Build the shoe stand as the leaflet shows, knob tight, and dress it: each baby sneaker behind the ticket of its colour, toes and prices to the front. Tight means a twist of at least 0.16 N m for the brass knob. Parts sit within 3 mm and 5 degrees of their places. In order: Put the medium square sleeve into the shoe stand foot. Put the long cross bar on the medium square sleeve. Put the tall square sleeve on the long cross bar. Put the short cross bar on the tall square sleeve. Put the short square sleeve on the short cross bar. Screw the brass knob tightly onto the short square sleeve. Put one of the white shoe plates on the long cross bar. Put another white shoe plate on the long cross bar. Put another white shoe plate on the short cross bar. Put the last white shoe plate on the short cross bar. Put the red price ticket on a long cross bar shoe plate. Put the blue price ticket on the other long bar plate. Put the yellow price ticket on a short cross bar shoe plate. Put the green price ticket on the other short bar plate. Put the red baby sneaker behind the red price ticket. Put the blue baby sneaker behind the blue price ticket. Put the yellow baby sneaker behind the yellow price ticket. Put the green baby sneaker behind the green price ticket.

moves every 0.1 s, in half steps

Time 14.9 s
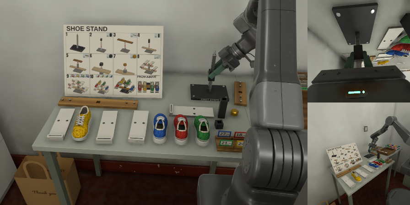C536 R563654499436577505493500400025e579543431

R500570497
R500556497
R500538497
R500524497
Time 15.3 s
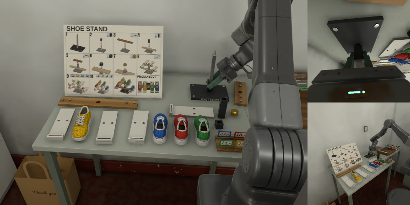C536 R563665499436576505493500400025e580551436

R500514497
R500506497
hold
R500498497
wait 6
R499498499500500500510
hold
hold
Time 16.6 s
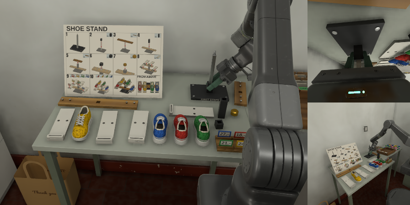C536 R563667499436576505493500400025e580553436

hold
hold
hold
R504492498
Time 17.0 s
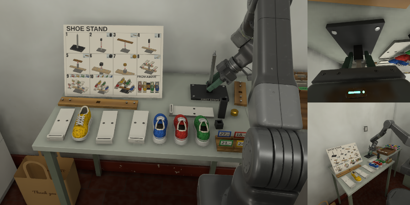C536 R563667499436576505493500400035e580553436

R514482497
R524470495
R530458495
R525442496
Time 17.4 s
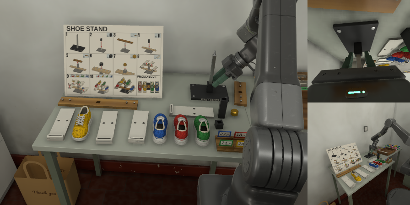C536 R568660499436576505493500400035e582549434

R513420498
R501404499
R499396499
R499396499
